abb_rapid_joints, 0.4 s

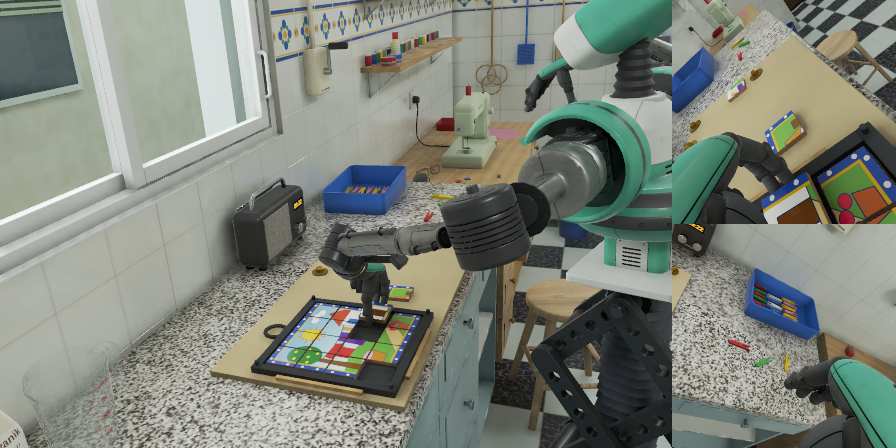R joints 92 99 -44 144 -80 91 -134, 295 -280 332, 0 -1 -100, 100 0 0, 96, tips 15 -12 123, 21 106 124, 4 106 125, -13 107 122, -28 104 102. L joints 81 96 -99 109 129 -52 -78, 358 351 47, 4 -9 -100, -36 93 -10, 51, tips 15 -14 124, 24 -80 126, 6 -81 125, -10 -42 58, -21 -41 53. Torso joints 316. Base. Camera -341 1153 638, 66 -67 -36, -73 -68 -8
T_ROB_R: MoveAbsJ [92.4,99.3,-43.7,143.5,-79.7,90.8,-133.5], vmax, fine, tool0;
T_ROB_R: g_MoveTo 96.0;
T_ROB_R: Set_thumb [14.9,-12.1,123.1];
T_ROB_R: Set_index [21.1,105.7,124.2];
T_ROB_R: Set_middle [3.9,106.3,125.3];
T_ROB_R: Set_ring [-12.5,106.7,121.6];
T_ROB_R: Set_little [-28.1,104.4,102.2];
T_ROB_L: MoveAbsJ [81.3,96.4,-98.9,109.1,128.9,-52.0,-78.0], vmax, fine, tool0;
T_ROB_L: g_MoveTo 51.3;
T_ROB_L: Set_thumb [14.9,-14.0,124.4];
T_ROB_L: Set_index [23.7,-80.2,125.6];
T_ROB_L: Set_middle [6.5,-80.5,125.0];
T_ROB_L: Set_ring [-10.1,-41.9,57.8];
T_ROB_L: Set_little [-21.5,-40.9,52.6];
Set_torso [316.3];
Set_base [0.0,0.0,0.0];

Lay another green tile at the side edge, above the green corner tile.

T_ROB_R: MoveAbsJ [92.4,99.4,-43.7,143.6,-79.6,90.8,-133.5], vmax, fine, tool0;
T_ROB_L: MoveAbsJ [80.5,95.7,-99.7,108.4,129.4,-50.7,-79.3], vmax, fine, tool0;
T_ROB_L: g_MoveTo 36.6;
T_ROB_L: Set_thumb [15.5,-20.5,124.0];
T_ROB_L: Set_index [22.9,-76.1,125.3];
T_ROB_L: Set_middle [6.5,-77.8,124.7];
T_ROB_L: Set_ring [-10.6,-41.4,58.2];
T_ROB_L: Set_little [-20.9,-40.4,53.0];
Set_base [0.1,0.0,0.0];
